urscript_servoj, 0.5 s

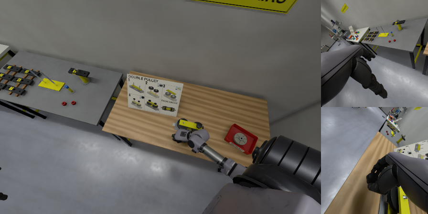R joints -27 9 96 34 -37 -43, 263 -275 936, 0 -1 -100, 89 46 0, 31, tips 15 23 124, 22 69 125, 5 70 125, -12 41 58, -27 38 54. L joints 28 27 96 26 -87 3, 592 425 1312, 0 0 -100, -100 0 0, 96, tips 15 12 123, 26 -105 124, 5 -106 125, -16 -106 122, -40 -102 103. Torso joints 790. Base. Camera 205 -43 1883, 32 -30 -90, -69 -73 0
servoj([-0.4793, 0.1646, 1.6770, 0.6011, -0.6543, -0.7420]) # right
rq_move(171) # right
set_thumb([0.015, 0.023, 0.124]) # right
set_index([0.022, 0.069, 0.125]) # right
set_middle([0.005, 0.070, 0.125]) # right
set_ring([-0.012, 0.041, 0.058]) # right
set_little([-0.027, 0.038, 0.054]) # right
servoj([0.4966, 0.4665, 1.6720, 0.4611, -1.5127, 0.0463]) # left
rq_move(0) # left
set_thumb([0.015, 0.012, 0.123]) # left
set_index([0.026, -0.105, 0.124]) # left
set_middle([0.005, -0.106, 0.125]) # left
set_ring([-0.016, -0.106, 0.122]) # left
set_little([-0.040, -0.102, 0.103]) # left
set_torso([0.790])
set_base([0.000, 0.000, 0.0000])

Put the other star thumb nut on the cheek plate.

servoj([-0.2624, 0.4054, 1.6709, 1.0497, -1.3418, -1.5540]) # right
rq_move(211) # right
set_thumb([0.019, 0.058, 0.110]) # right
set_index([0.021, 0.051, 0.119]) # right
set_middle([0.005, 0.052, 0.118]) # right
set_ring([-0.012, 0.043, 0.056]) # right
set_little([-0.027, 0.040, 0.051]) # right
set_base([0.000, 0.000, 0.0001])
